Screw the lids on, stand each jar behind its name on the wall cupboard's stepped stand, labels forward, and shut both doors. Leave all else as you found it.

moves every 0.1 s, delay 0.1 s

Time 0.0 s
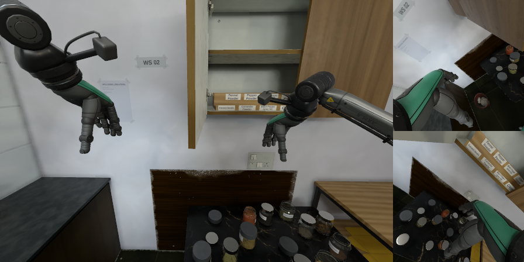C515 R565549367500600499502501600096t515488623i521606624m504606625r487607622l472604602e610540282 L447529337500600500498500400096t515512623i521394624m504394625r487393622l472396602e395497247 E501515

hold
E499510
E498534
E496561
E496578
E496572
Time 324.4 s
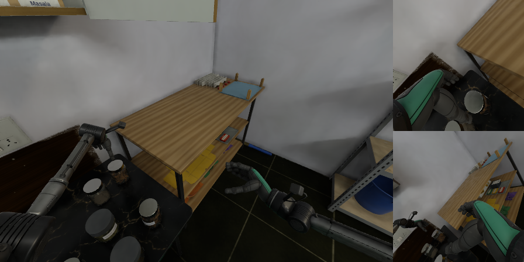C538 R531616331403515518518500598091t515494624i521599625m504600625r488600622l472599605e621573241 L398635381501600500561500421091t515507624i521400626m504400625r487399622l472400605e415587276 E500535

R500518500e501521500 L500519500e502526501
R500519499e501521500 L500519500e502527501
R500517500501500500500e502521500 L500516500e502527501
R500511500e502517499 L500510500e502525501
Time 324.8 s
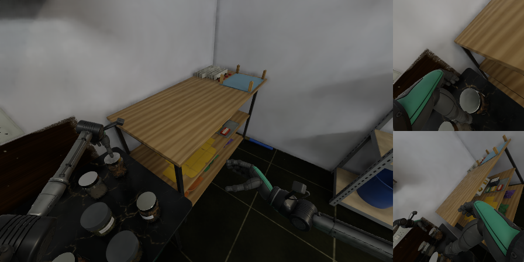C540 R531615328403515517518501598091t515494624i521599625m504600625r488600622l472599605e622572237 L398634378501600500561500421091t515507624i521400626m504400626r487399622l472400605e416588273 E500536

R500503500 L500502500e503514501
hold
R499498499
hold
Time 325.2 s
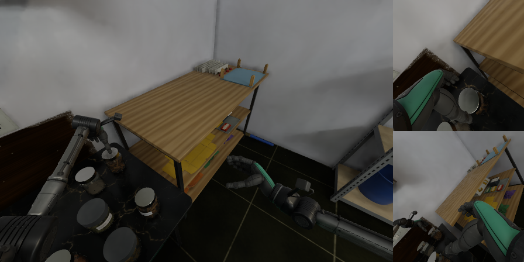C541 R531612326403515518518500598091t515494624i521599625m504600625r488600622l472599605e622572235 L397630377500600500561500421091t515507624i521400626m504400626r487399622l472400605e417590272 E500536

hold
L499506500t500503500i500496500m500496500r500496500l500497498
L499512500t500504499m500495500
L498521499
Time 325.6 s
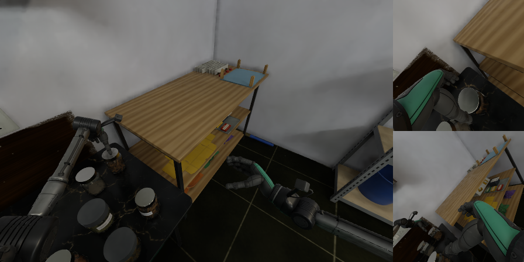C541 R531612326403515518518500598091t515494624i521599625m504600625r488600622l472599605e622572235 L397632377500600500561500421096t515509624i521397625m504398626r487397622l473400604e417590272 E500536

R500500500 L498527499t500501500
L498529499500500501500l499497498
L499525500
L500518500
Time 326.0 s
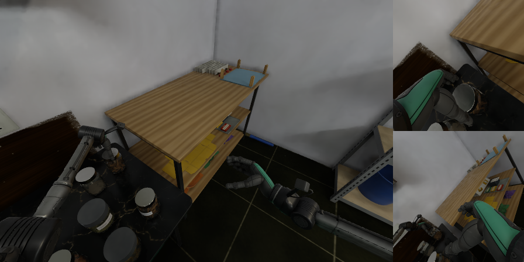C541 R531612326403515518518500598091t515494624i521599625m504600625r488600622l472599605e622572236 L396643376500600500561500421096t515511624i521398625m504395626r487396622l473400605e419591272 E500536

L500510500
L500504500
hold
hold
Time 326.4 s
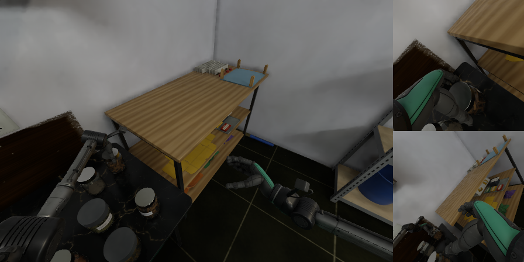C541 R531612326403515518518500598091t515494624i521599625m504600625r488600622l472599605e622572236 L397647377500600500561500421096t515510624i521398625m504395626r487396622l473400605e420592272 E500536

Lt500495501i500501500m500502500r500501500l499504502
Lt500490501i500507500m500508500r500507500l499508504
Lt500487501i500509500m500511500r500511500l500512504
Lt500489500i500508499m500511500r500510499l500512502
Lt500497500i500508499m500512500r500510499l500506501
